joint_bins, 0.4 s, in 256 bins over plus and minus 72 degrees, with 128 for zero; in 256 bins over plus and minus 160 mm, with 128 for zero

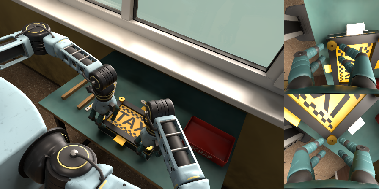R joints 71 88 -72 136 -91 90 -84, 333 -303 84, 0 -1 -100, 68 -73 0, 34, tips 18 -25 131, 19 25 131, -19 25 131, -19 -24 131. L joints 92 2 -92 98 -89 88 89, 343 -88 84, 0 0 -100, 99 -12 0, 35, tips 18 25 131, 19 -26 131, -19 -25 131, -19 25 131. Torso joints 581. Base. Camera -11 -420 731, 62 32 -72, 55 -83 10

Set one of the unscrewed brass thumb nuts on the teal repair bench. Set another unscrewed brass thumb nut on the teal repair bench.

125 123 132 130 128 129 225 77 128 128 128 128 128 128 128 129 128 128 127 128 128 132 128 136 127 128 42 79 128 128 128 128 128 128 128 128 128 128 128 128 128 128 128 128
